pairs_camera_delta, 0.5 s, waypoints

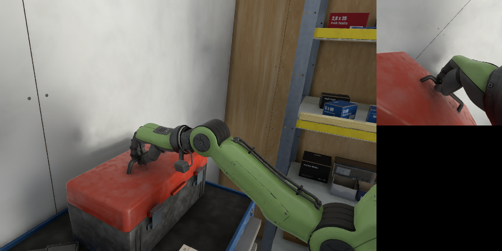R -128 84 643, -46 63 63, -74 -66 12, 0, tips 15 37 124, 21 52 125, 4 52 125, -12 54 122. Camera 489, 4 -94 -33

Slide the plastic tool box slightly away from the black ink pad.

position x=+30 y=-3 z=+11 rotation rx=+4.0 ry=+1.2 rz=-1.5 thumb thumb_x=+1 thumb_y=+11 thumb_z=-4 index index_x=-1 index_y=-7 index_z=-3 middle middle_x=+0 middle_y=-4 middle_z=-2 ring ring_x=+0 ring_y=-2 ring_z=-1
